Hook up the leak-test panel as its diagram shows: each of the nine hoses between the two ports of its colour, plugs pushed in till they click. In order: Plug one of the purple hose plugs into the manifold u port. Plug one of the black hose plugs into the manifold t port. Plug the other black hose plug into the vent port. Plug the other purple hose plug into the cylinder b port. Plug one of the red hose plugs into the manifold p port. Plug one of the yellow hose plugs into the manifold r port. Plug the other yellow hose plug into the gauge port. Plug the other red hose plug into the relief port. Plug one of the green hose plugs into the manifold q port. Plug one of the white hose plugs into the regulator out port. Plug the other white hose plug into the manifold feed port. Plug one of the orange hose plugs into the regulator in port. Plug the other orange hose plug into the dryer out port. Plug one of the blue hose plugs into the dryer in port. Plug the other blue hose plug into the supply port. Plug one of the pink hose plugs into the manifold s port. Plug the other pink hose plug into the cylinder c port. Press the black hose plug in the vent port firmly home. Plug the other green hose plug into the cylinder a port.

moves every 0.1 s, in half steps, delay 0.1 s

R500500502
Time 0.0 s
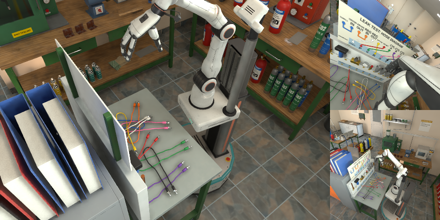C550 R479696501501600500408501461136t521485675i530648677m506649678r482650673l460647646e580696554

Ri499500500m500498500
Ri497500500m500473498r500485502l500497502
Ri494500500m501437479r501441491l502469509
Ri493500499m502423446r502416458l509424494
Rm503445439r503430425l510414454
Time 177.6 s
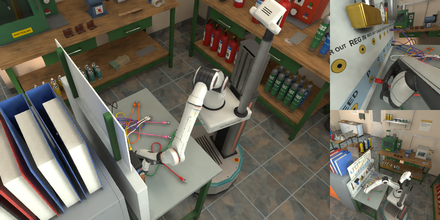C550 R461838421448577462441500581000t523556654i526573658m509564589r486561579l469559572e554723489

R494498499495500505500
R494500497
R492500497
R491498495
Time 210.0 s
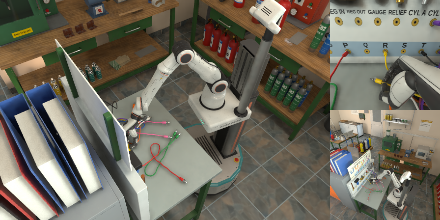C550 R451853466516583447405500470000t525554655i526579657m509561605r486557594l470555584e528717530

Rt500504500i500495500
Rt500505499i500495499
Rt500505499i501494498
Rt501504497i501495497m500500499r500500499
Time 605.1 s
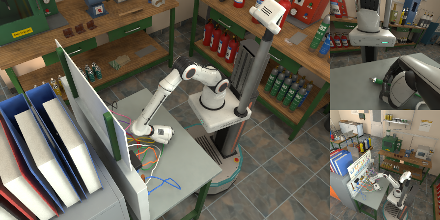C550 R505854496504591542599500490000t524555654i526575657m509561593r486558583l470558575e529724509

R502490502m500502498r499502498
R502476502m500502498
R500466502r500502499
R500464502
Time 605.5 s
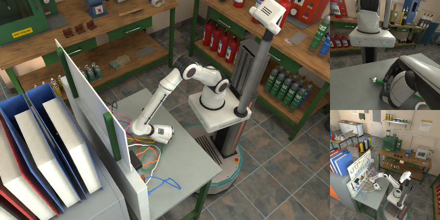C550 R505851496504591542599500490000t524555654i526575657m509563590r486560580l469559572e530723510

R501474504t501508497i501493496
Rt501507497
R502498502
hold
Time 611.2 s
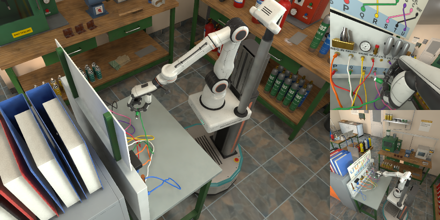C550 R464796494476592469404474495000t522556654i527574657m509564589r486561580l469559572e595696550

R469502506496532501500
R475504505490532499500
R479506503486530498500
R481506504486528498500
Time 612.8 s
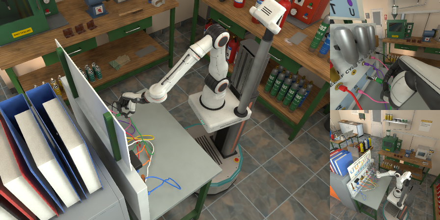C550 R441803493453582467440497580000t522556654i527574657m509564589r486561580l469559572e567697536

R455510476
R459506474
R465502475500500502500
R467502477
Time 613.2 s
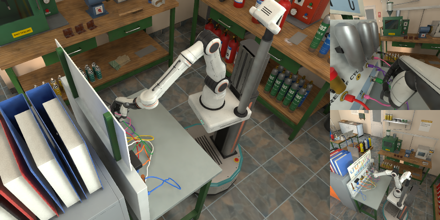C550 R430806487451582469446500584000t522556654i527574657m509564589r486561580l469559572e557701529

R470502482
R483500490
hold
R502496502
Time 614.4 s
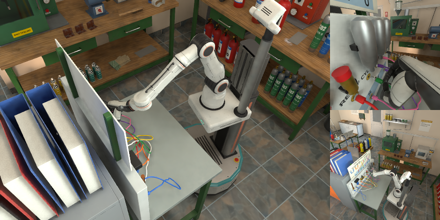C550 R422808482455581463436500577000t522556654i527574657m509564589r486561580l469559572e551704527

R494500497
R494496497
R496496497
R496494499
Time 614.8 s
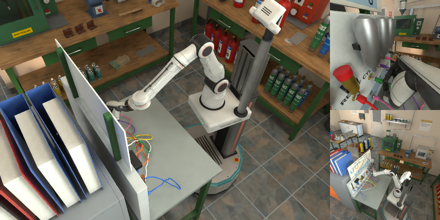C550 R420808481456581461433500575000t522556654i527574657m509564589r486561580l469559572e550704527

R498496500
hold
hold
hold
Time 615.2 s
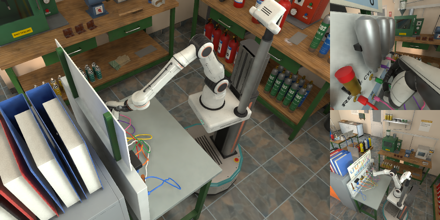C550 R419808481456581461434500575000t522556654i527574657m509564589r486561580l469559572e549704527

hold
hold
hold
R502494502497504504500
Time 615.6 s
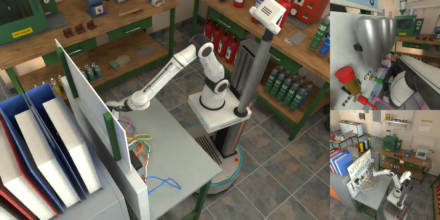C550 R419808481456581461433500575000t522556654i527574657m509564589r486561580l469559572e549704527

R502490500495510505500t505519489i504481488
R502488498493514507500t505520488i504480487
R500490498493514507500t505521488
R500494498
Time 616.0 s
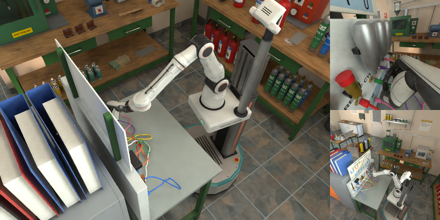C550 R419807480450578462440500580000t522556654i527574656m509564589r486561580l469559572e550704526

Rt505521488
hold
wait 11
R498496498498500502500
R498496498497500504500
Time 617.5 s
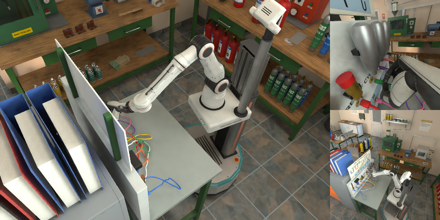C550 R419806480448577462441500581000t522556654i527574656m509564589r486561580l469559572e550704525

R497498496497500506500
R495498495
R493498493498500502500
R493498493
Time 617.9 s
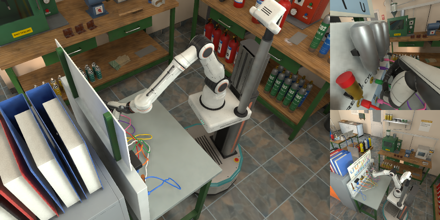C550 R419806480446575461441500581000t522556655i527574657m509564589r486561580l469559572e550705525

R493498495
R493496493
R491496491i504480487
R489496491
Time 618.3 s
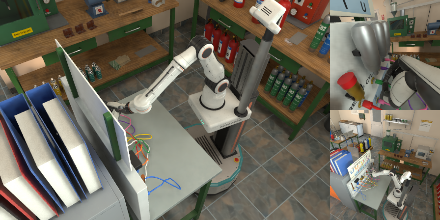C550 R418806479446574461442500581000t523556655i527574656m509564589r486561580l469559572e549705525

R487496488
R485496488
R484496486
R487498488
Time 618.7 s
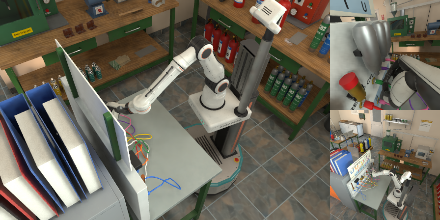C550 R417806478446574461442500581000t522556655i527574656m509564589r486561580l469559572e548706524

hold
hold
R495496493
R500496498
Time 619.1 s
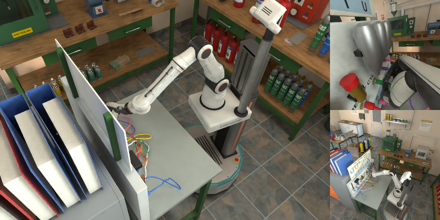C550 R417806478445574461442500581000t522556655i527574656m509564589r486561580l469559572e548706524

R506498501
R508498503
R508498503
hold
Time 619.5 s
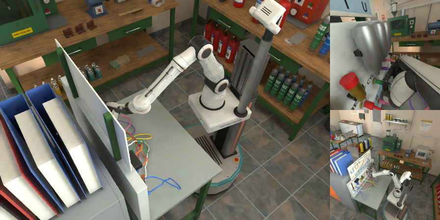C550 R417806478446574461441500581000t522556655i527574657m509564589r486561580l469559572e549705524

Rt505522487
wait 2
Rt505519489i504483489m500500501r500500501l500500501
Rt503507494i501495494m500500503r500499502l500500504
Rt503493498i499510499m500498509r500497509l501497509
Rt502488500i498515500m499498514r500497512l501496510
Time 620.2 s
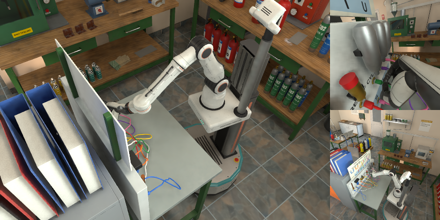C550 R417806478446574461441500581000t522556654i526575656m509564591r486560581l469559575e549705525

Rt502487501i498515501
Rt500492501i499508501m500500507r500500506l501499504
Rt500498500i500502500m500500503
Ri500499500r500500501
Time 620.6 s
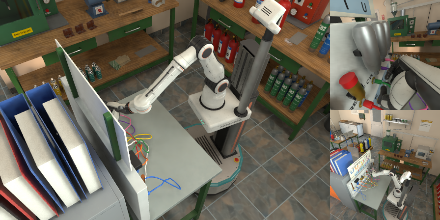C550 R418806479446574461441500581013t525542655i525591657m509562604r486557593l470555584e549705525

R507490507
R520472517
R537460527
R551462539
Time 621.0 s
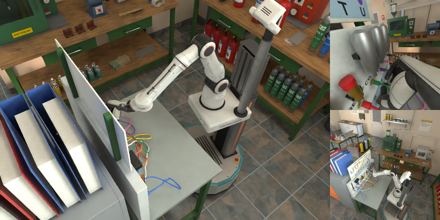C550 R421802481446574461441500581012t525543655i525590657m509561605r486557594l470555585e552703526

R564470547
R576480554
R581486559
R583486561
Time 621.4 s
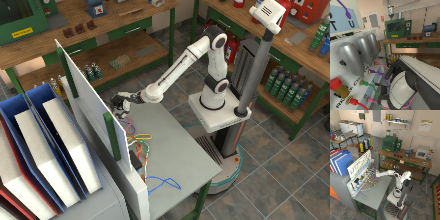C550 R435796491445574461441500581012t525543655i525590657m509561605r486557594l470555585e566698535

R581488559
R574490554
R559492542
R542494532
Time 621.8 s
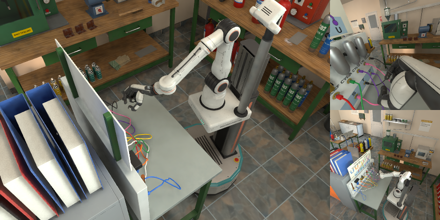C550 R452794503445574460441500581012t525543655i525590657m509561605r486557594l470555585e584695546

R524498519
hold
hold
hold
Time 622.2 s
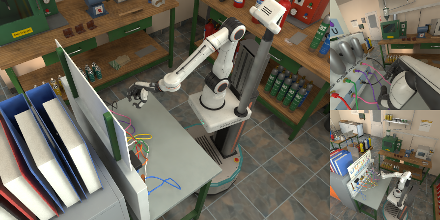C550 R456793507446574460441500581012t525543655i525590657m509561605r486557594l470555585e591695550

hold
hold
hold
hold
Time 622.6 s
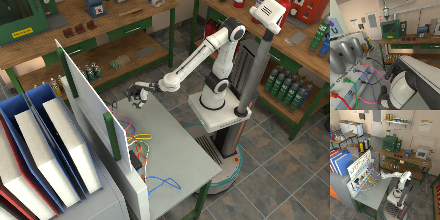C550 R456793507446574461441500581012t525543655i525590657m509561605r486557594l470555585e591695550

hold
hold
hold
hold
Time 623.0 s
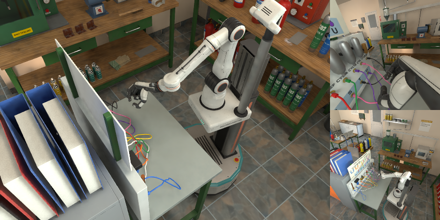C550 R456793507446574461441500581012t525543655i525590657m509561605r486557594l470555585e591695550

done
